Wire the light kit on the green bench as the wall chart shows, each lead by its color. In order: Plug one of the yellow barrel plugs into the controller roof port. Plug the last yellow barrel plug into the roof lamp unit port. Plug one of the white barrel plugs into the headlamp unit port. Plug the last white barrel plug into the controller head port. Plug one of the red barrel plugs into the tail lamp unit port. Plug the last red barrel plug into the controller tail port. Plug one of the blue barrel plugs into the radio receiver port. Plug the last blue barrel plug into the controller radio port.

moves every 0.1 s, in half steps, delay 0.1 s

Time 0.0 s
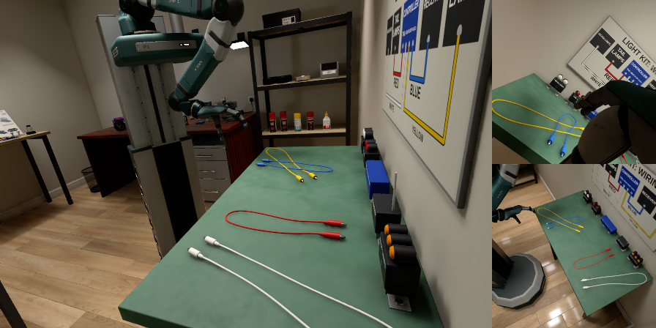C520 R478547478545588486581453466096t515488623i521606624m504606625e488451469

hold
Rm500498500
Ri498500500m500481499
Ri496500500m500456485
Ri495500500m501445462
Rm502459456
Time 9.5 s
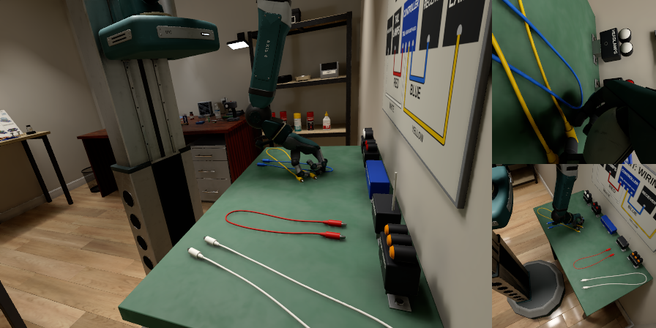C520 R536574416516586451595501531008t515531606i518563608m506543574e517440424

Rt505517492i503485492m500500497
R499510504t505515493i503486492m500500497
Rt505516492i503485492m500500497
Rm500500497
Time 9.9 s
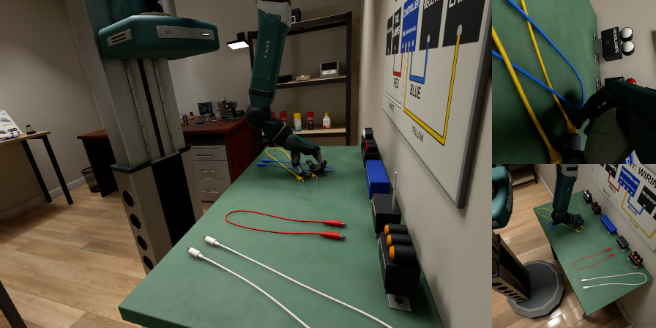C520 R535574415516586451595501531000t515536604i518559606m506543570e517440424

Rm500500497
Rm500500497
hold
Ri503485491m500500497
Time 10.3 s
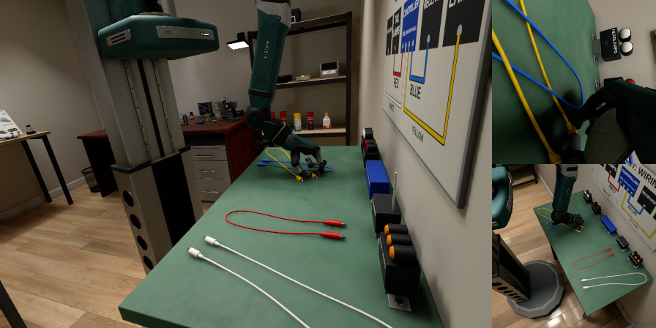C520 R536574415516586451595500531000t515536604i519558606m506543565e517440424

R500508500499498503500
R500502500497496503500
R500488500493490509500m500502499
R499466498488484513500
R503446484483480519500t504518490i503485492
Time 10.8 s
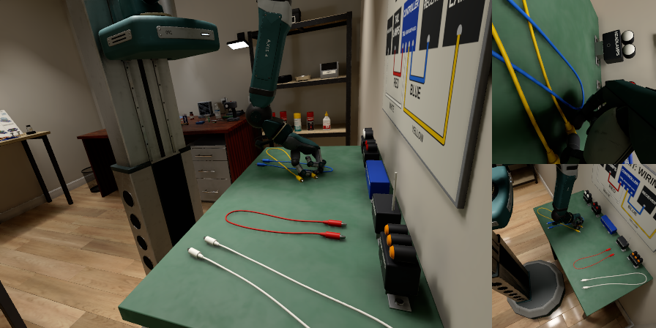C520 R536573416515585449594504535000t516536605i519557606m506544563e517438425

R508434463480476526500t502514492i502489495m500500499
R510442445479474531500t502513493i502490496
R512462438480472533500t502515491i502488493
R511482435480470533500t503516490i503486491
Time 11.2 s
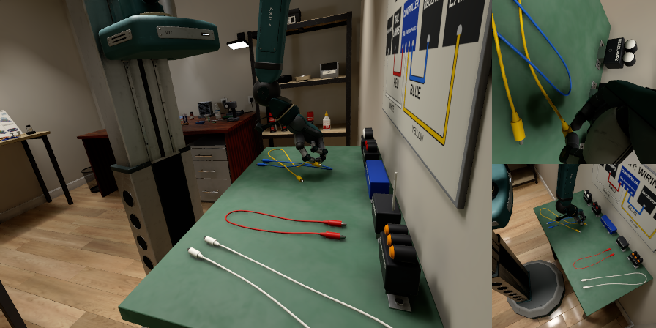C520 R537561409510579440584525548000t517537606i519557607m506545562e516421422

R512494432482470532500t503514492i502487492m500500501
R512502432486468533500t503515492i501486492
R511508435488468532500t500500503i499499503m500499512
R516518439491466529500t501500500i500499500
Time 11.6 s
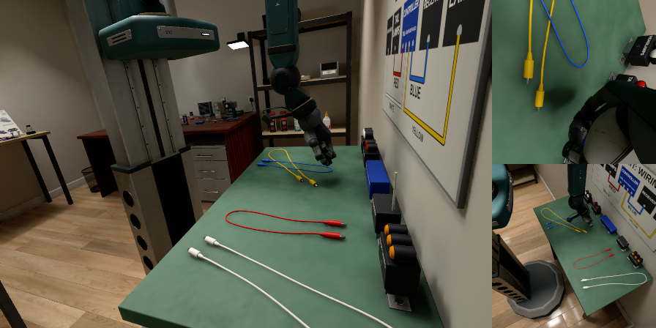C520 R539559395507573432562551560000t517543604i519552606m506545562e512416415

R520522455495472523500t503509495i502491495m500499506
R513512478498486511500t504517489i504484488m500500498
Rt503513493i503488492
Rt502507495i502492495m500500497
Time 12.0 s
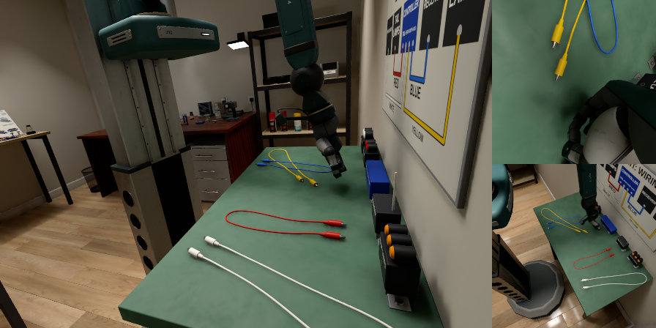C520 R543562385509571430540562568000t517542605i519552607m507543571e511420411

R500500500500500500500t501503498i501496498m500500497
Rt501499500i501500500m500500497
Rt501499500m500500497
R498498501i500501500
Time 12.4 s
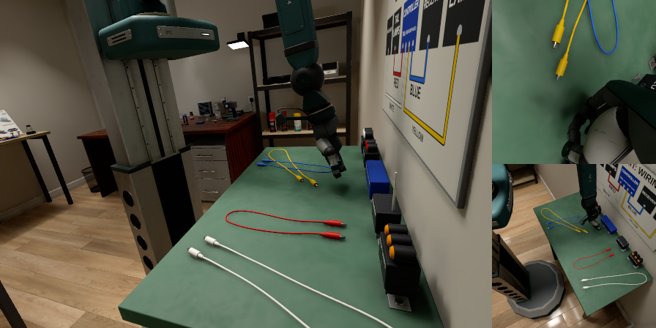C520 R543562385509571430540562568000t517542605i519552608m507543567e511420411

R496496506501506496500t500497500i499503500m500500501
R491492512501514491500t500491502i499509500m500500505
R483486523505524483500t500488501i498512500m500500506
R474480535508536474500t500490501i499510500m499500506
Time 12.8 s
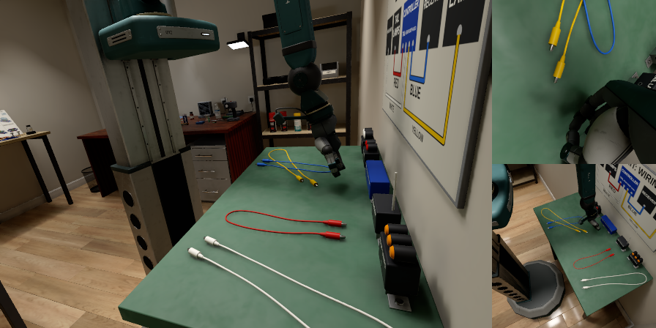C520 R542561387508571430545560566000t517538606i519556608m507543567e511419411

R467484544511544466500m499500504
R464492547514548463500t500498500m500500503
R464500549519548459500
R464508549521546458500
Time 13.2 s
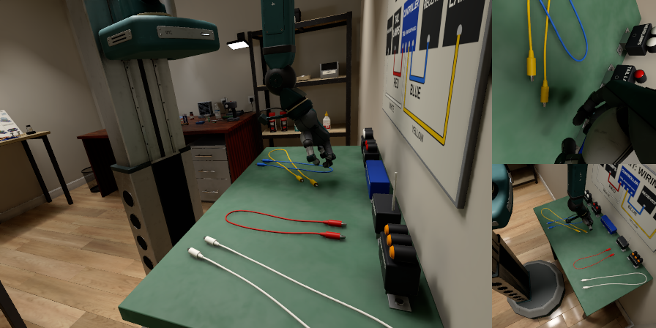C520 R535558395503576435576541551011t517528607i518566608m506543574e512416414

R465522544522540460500t500501500i499499500
R468536541521534465500
R477534530516524473500
R484524521511514483500
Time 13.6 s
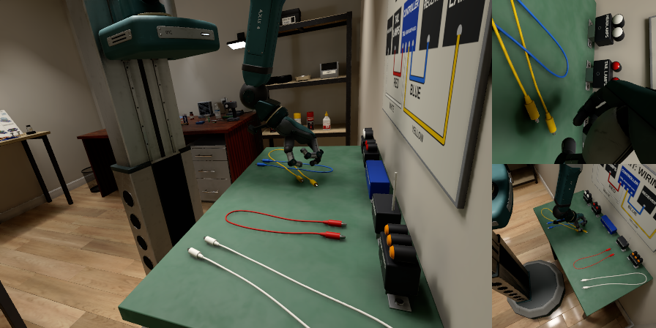C520 R528562406508584446596509528011t517528607i517566608m506543574e514427416

R491514512506506492500
hold
hold
R502500499500500500500
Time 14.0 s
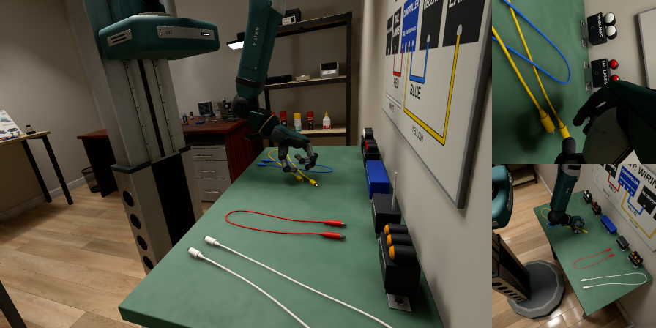C520 R526566408511586450598500522010t518529607i517565608m506543574e515433417

hold
R507504495
R513510489
R526518482500502500500
R536526476
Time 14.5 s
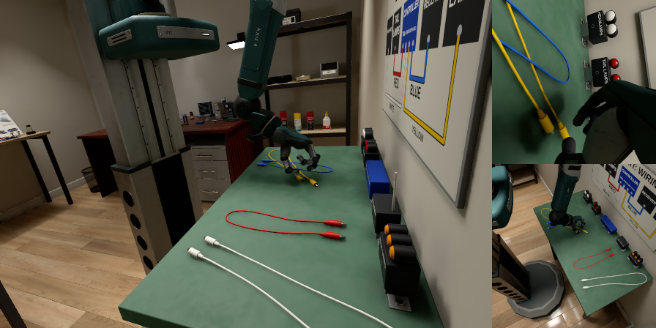C520 R528567407511586450598500522010t518529607i517565608m506543574e515434416

R527532482500502500500
R512532492t500503500i500496500
R504524499t500503499i501496499m500500499
R503516501t500502500i500497500m500501500
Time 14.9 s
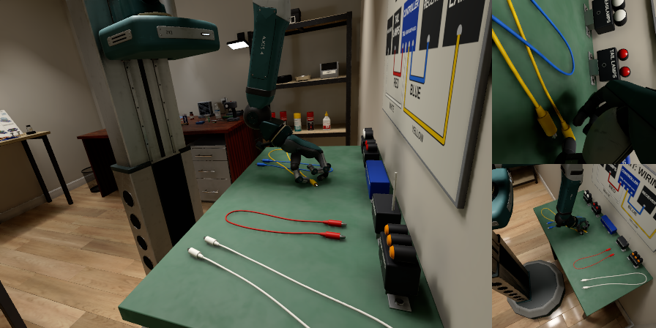C520 R533573404510586449598500520009t518529607i517565608m506543574e514439415

Rt501504498i501496498m500500499
Rt501508497i501492497m500500497
Rt502514493i503486493
Rt502516492i503485492m500500497
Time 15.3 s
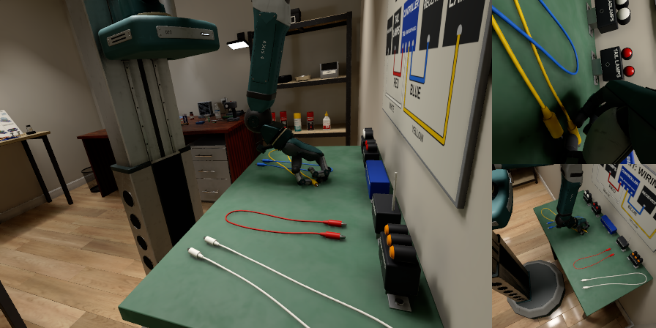C520 R534575404511586450598500520002t518534604i519559605m507543573e514440416

Rm500500497
Rt502517491i502484492m500500497
Rt503517490m500500497
Ri503483491m500500497
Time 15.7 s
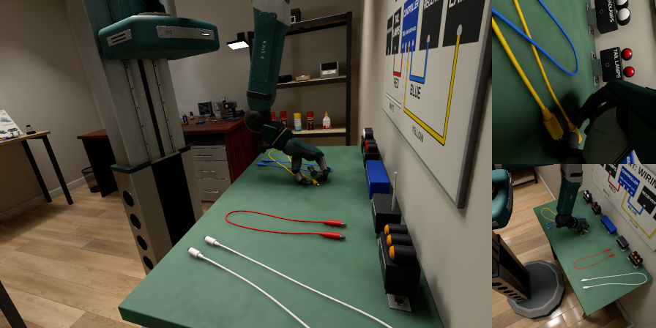C520 R534575404511586450598500520000t517536605i519559606m507543569e514440416

hold
R497500497499498503500m500500497
R497492497496494506500
R499476496492486513500
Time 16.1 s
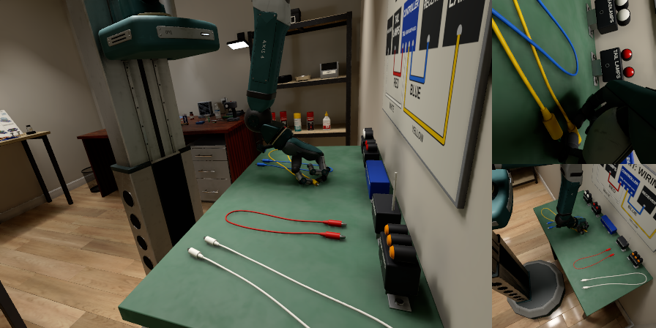C520 R534574404510586449598500521000t518536606i519558607m507543566e514440416

R502460495488480519500t501514490i502487491m500501498
R507464485483474525500t500511493i501490494
R511476473481470530500t500507495i500494496
R514482463482468532500m500501499
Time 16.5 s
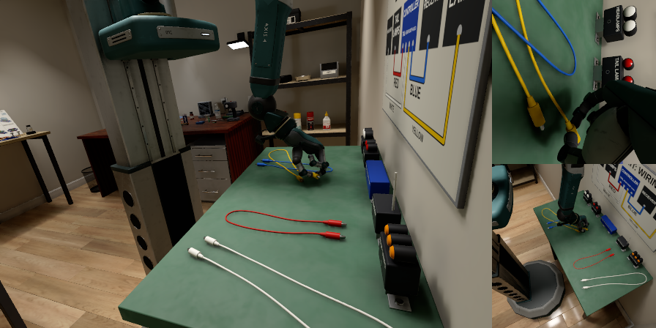C520 R534568402507582443593515533000t518536606i520558607m507544563e514430416

R516486460484466531500t501509494i502492495
R514488461484466531500t501511493i502490494
R514488463486464533500t501513493i502488493
R514488463488464532500t501515492i502486492
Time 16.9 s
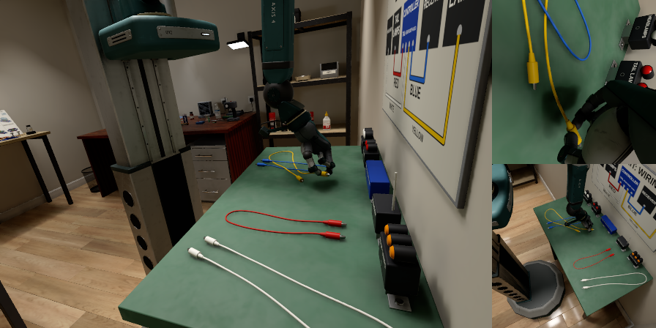C520 R537564394504575434575541551001t518535605i519558607m507545562e513423413

R516488460489462529500t501517490i503485491m500500501
R523496462493462528500t502517489i503484489
R532506465494464525500t503519488i502482488
R535516473497470520500
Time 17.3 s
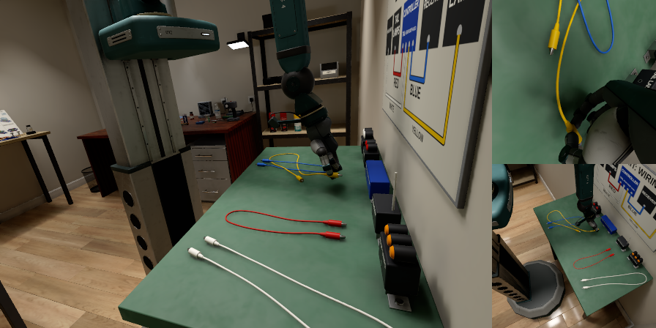C520 R541562386508571430547560565001t517536605i519558607m507545563e511420411

R534520482498478513500
R526516491498486507500
R516512496499492504500
R508506497t501519488i504483489
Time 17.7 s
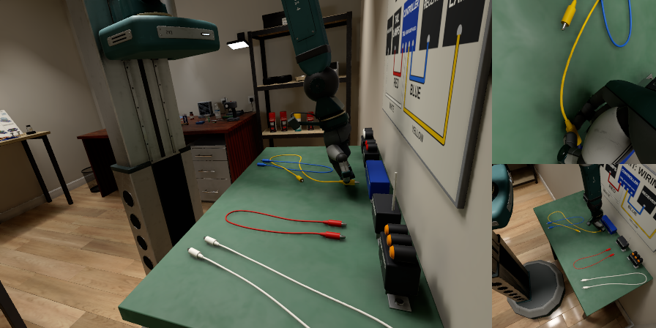C520 R548566381512570430528565571001t519535606i519557607m507545563e512426410

Rt501515491i503486492m500500499
Rt500511494i502490495m500500498
Rt500509495i502491496m500500499
hold
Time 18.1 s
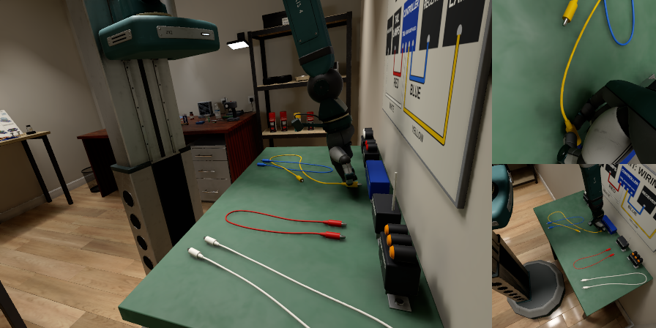C520 R549567381513571430526565571001t519535607i518557607m507545562e512427410

R503498501501496502500
R504498501499492504500
R508498499500488506500
R512500498498484507500
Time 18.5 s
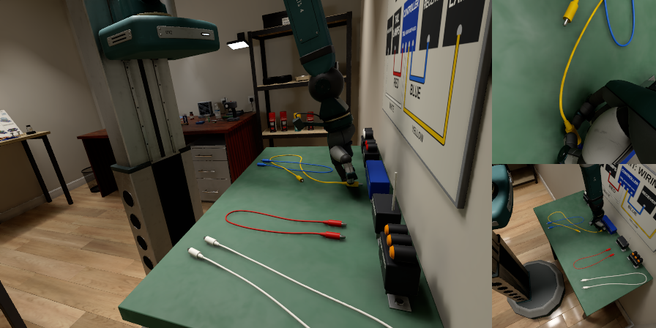C520 R550567381514571431523566572001t518535606i520557608m507545562e512427410

R512500498499488504500
R511500496
R511498496
R511498496
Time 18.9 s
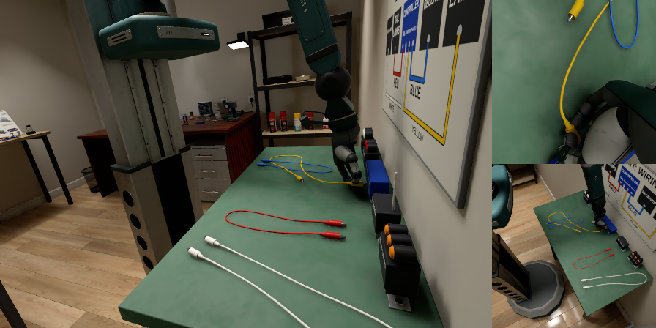C520 R552567381516571431515567573001t518535606i520557608m507545562e512428411

R511498496t500512494i501490494m500500501
R511498496t500514492i502488492
Rt500516491i502486491
Rt500518490i504485490
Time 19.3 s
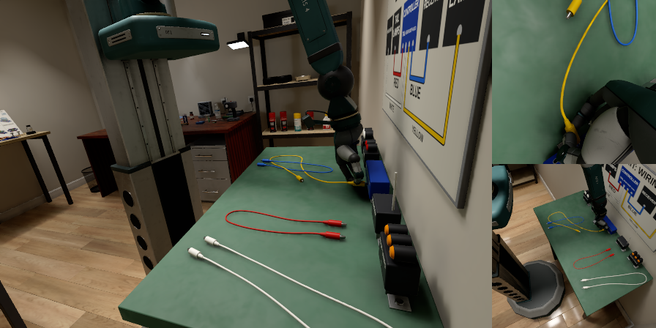C520 R553567380516571432515567573001t520535606i518557607m507545562e512428411

Rt500519488i504483488
Rt500520487
hold
R509498495499498498500
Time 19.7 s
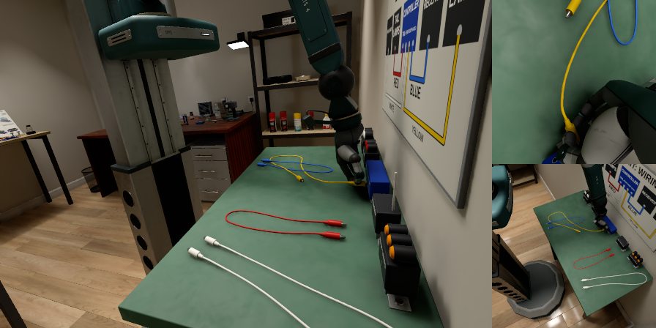C520 R553566380516571432515567573001t520535607i519557607m507545563e512429411

R514498493
R519498489499498498500
R523496487
R521496488
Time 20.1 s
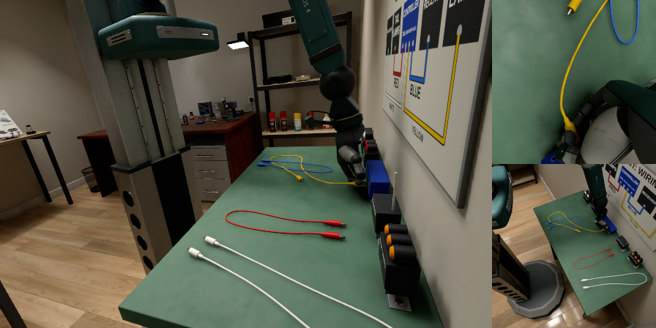C520 R554567380517571432514567573000t521536606i519557607m507545563e512429411

R514496493499500498500
R513496493
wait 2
R508498497t498511494i502489494
R502498499t500501500i500499500
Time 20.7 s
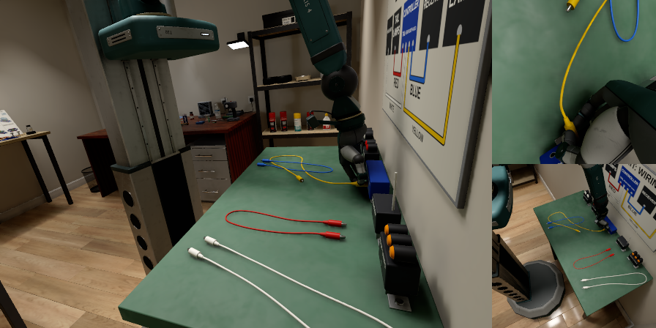C520 R555567379518571431514567573000t521536606i519557607m507545563e512430411

R502498499t500498500i500502500
R502500499t500496500i499504500
Rt499493501i499507500m500499502
Rt497492501i499506500m500498506
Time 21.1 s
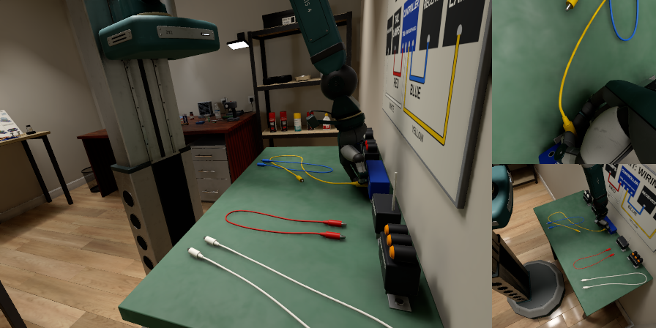C520 R555566380518570431514567573004t521533607i518560608m507545563e512429411

Rt497496500m500498507
R498498501m500499508
R498496505m500500506
R497490510500498500500t499501499
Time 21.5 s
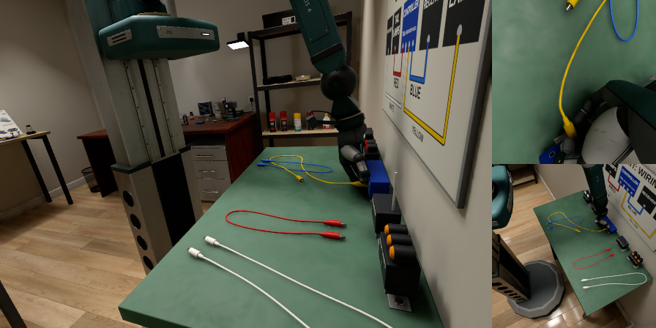C520 R555566380518570431515567573011t519528607i517565608m507543571e512429411

R488478519499500498500
R477466530501506496500
R454462538502522487500
R436466542505538477500
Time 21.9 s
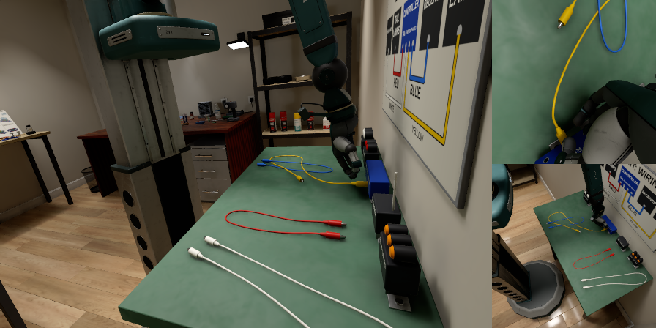C520 R552561385518570431519567572010t518529606i517565608m507543574e512423413

R433482550508548469500
R439496556512554464500
R443502561516554462500
R443502561518550462500
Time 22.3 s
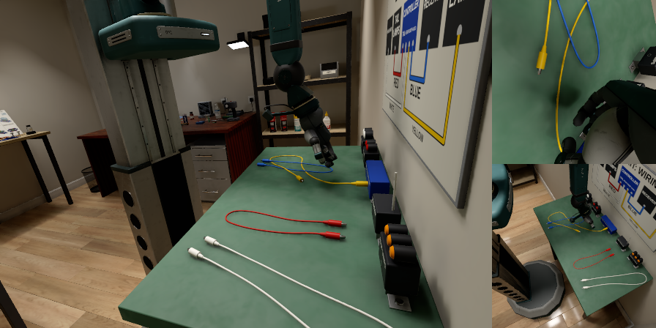C520 R537558396509572431559552562010t518529606i517565608m507543574e512415415

R443504561522548460500
R443510561526546459500m500500501
R448524557526542461500
R452536551525534463500
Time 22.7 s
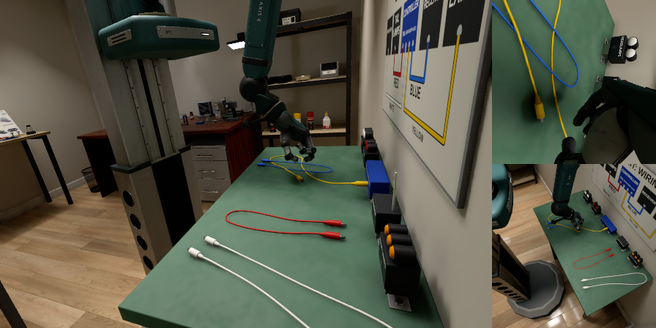C520 R525559409508581441589521541010t518529606i517565608m507543574e515421419

R465534538520524472500
R479524525513514483500
R490514512506506494500
hold
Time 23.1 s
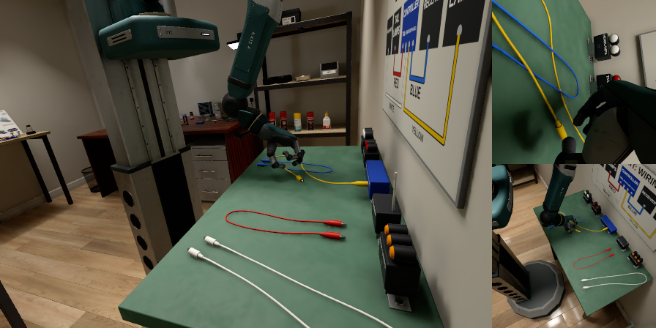C520 R519565417514586450596500527010t518529606i517565608m507543574e516435421

R500500500500500500500
hold
R502500499
R507506495
R516512490
R528520484500502500500
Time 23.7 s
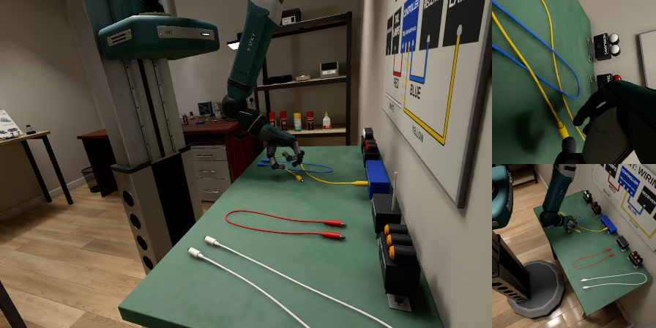C520 R519566417514586451596500527010t518529606i517565608m507543574e516437421

R536526481
R525532487500502500500
R511530494t500503500i501496500
R504524499t500504499i501496499m500500499
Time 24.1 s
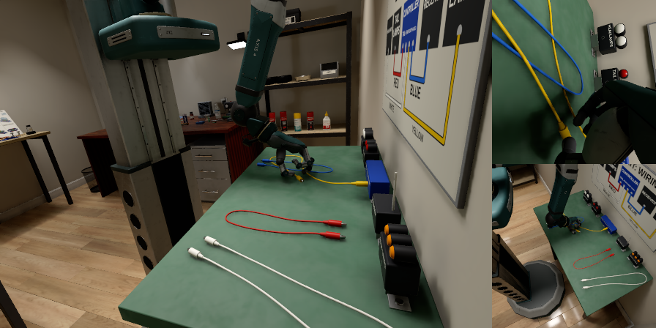C520 R525572413513586450597500526010t518529606i517565608m507543574e516440420

R502516499t500503500i500497500m500501500
Rt500505498i500496498m500500499
Rt501509497i501492497m500500497
Rt502515493i503486493
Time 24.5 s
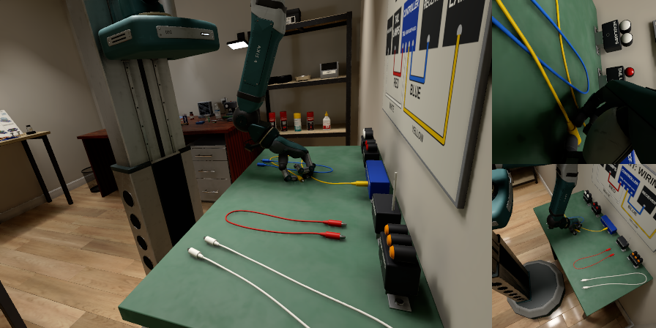C520 R526575413513586450597500526005t517533605i518562606m507544574e515442420

Rt502516492i503485493m500500497
R496504501m500500497
Rt502516491i502484492m500500497
Rt503517490i503483491m500500497
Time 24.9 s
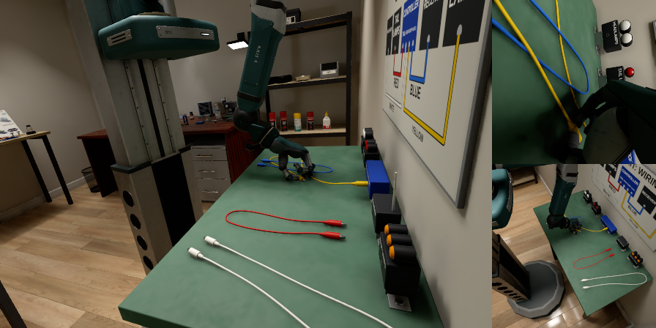C520 R526575413513586450597500526000t517537605i518560606m507543570e515443420

Rt503517489m500500497
Rt503518489i503482490m500500497
R496500499
R495488498m500501497
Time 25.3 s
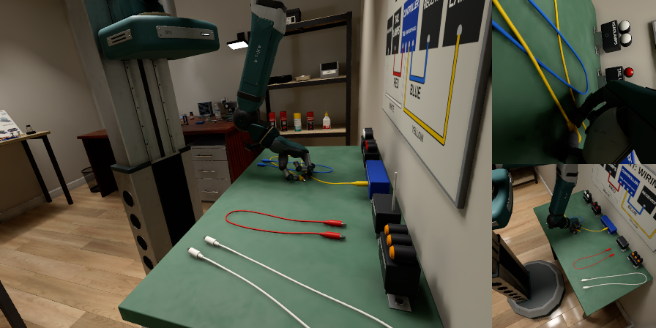C520 R526574413514586451597499526000t517537606i519559607m507543566e515442420

R493468487497500503500
R488454472494500506500t502515490i503485491m500501498
R473462444486500514500t501511493i502489494m500501498
R460474417481500519500t501508495i502492496
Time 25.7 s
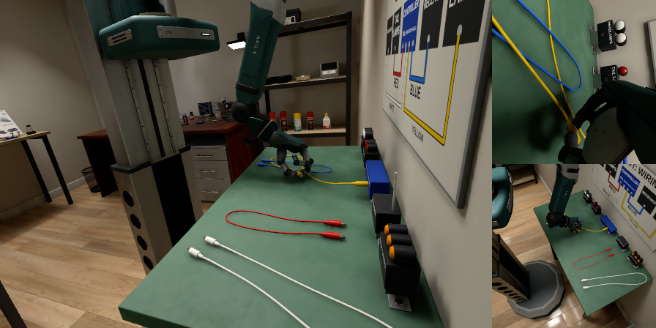C520 R524568410511585449597503526000t518536607i518559607m507544563e515436418

R454480402481500524500
R451482399482498526500t501510494i502490495
R452482401482496526500t501512492i502489493m500500501
R451482399484496527500t501514491i502487492
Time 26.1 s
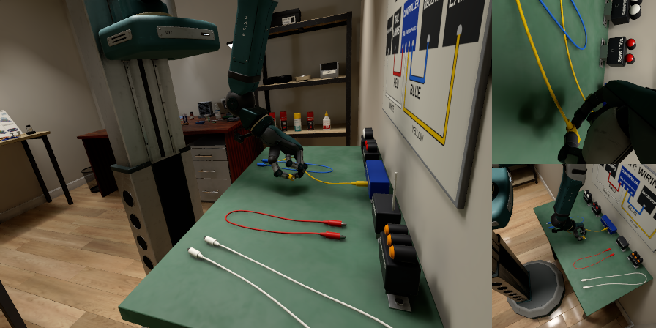C520 R515563391499578438594522525001t518536606i519558608m507545562e508428403

R452482396489496527500t502516490i502485490
R453482394490494527500t503517489i502483489
R458486394490492527500t503519488i504483488
R461490391492490526500t502520487i504482488
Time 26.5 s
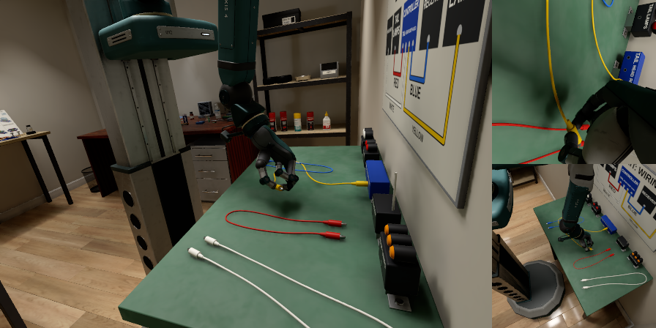C520 R505559370487570430587542526001t518536606i518558607m507545563e496420389

R466494389494488525500
R471496389497484527500
R477498389499480526500
R487500392499478526500
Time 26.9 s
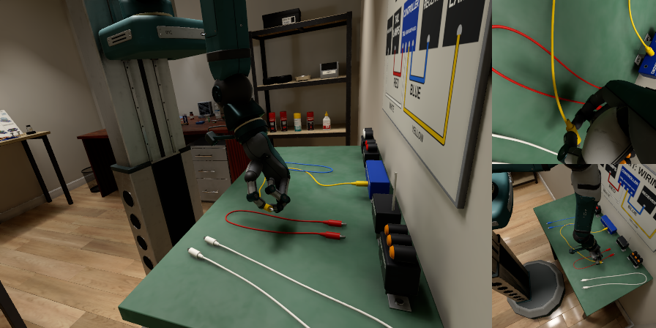C520 R498558347481564425574559532001t519536606i519558607m507545563e485417380

R509504407501468525500
R539508431501458525500
R566510459501454521500
R582512481500454519500
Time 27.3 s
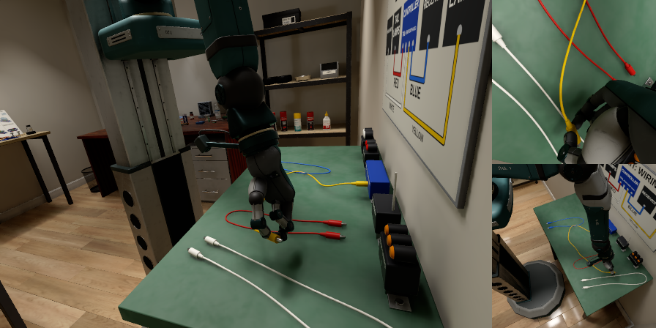C520 R501559327488561422552571547001t519536606i519558607m507545563e480421377

R586516492501458515500
R583522494500464511500
R567526491500478506500
R549524489501490502500
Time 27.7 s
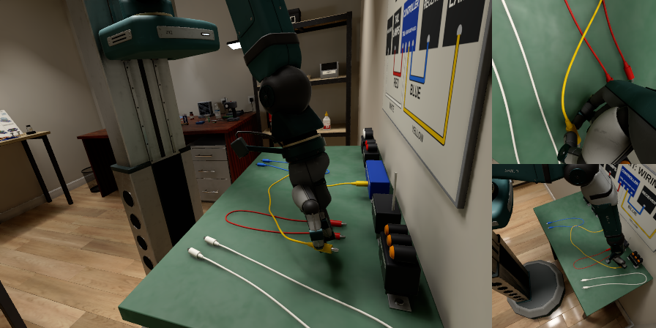C520 R519562323506561421527576560001t519536606i519558607m507545563e487430380

R531518491500496500500
R519512495t501518488i503483489
Rt501514491i503487492m500500499
Rt500510494i502490495
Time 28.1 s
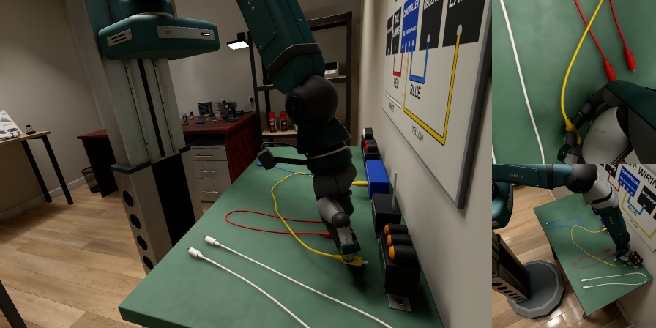C520 R526566321509561422523575562001t519536606i519558607m507545563e489438382

R501500502t500509495i502491496
hold
hold
R502500499500496500500
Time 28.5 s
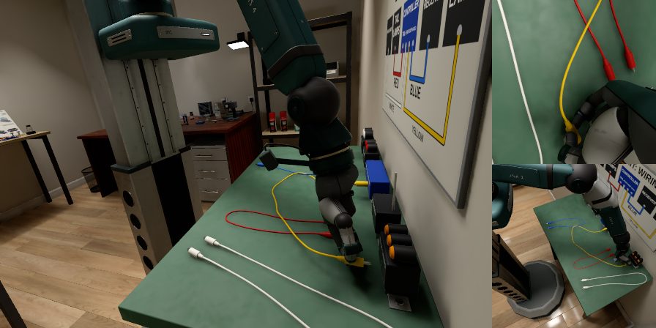C520 R527567321509561421523575561001t518536606i519558608m507545562e489438382

R504498499499494503500
R508498499499492503500
R512498498499488503500
R512498498499490504500
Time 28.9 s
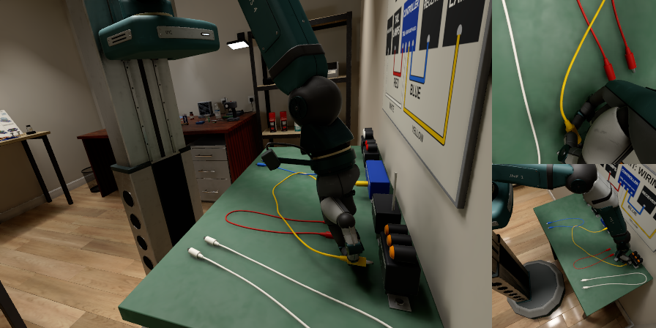C520 R528566321511561421520576562001t518536606i519558608m507545562e489438382

R511498496
R511498494
R511498494500500500500
R511498496t500511494i501490494m500500501
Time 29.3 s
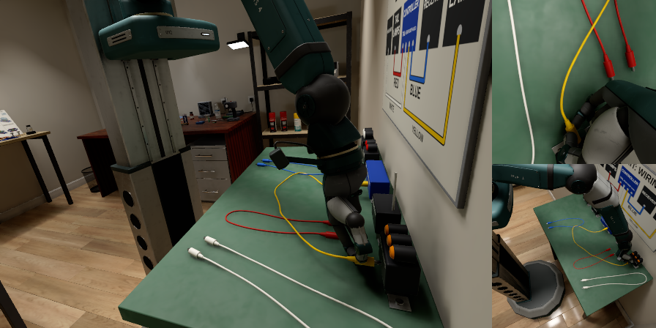C520 R530566321514561422515576563001t518536606i519558608m507545562e490439383

R511500496t501513493i502488493
Rt501515491i503486491
R505498496t500517490i502485490
Rt500519488i501483488
